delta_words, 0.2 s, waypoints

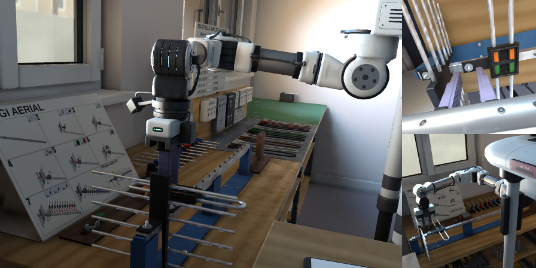R -46 244 710, 1 100 0, 32 -1 95, 26. Base. Camera 410, 1 21 98, 100 -6 0

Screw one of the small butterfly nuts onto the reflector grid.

R left 28 up 27 away 17 ccw 12 B500500500
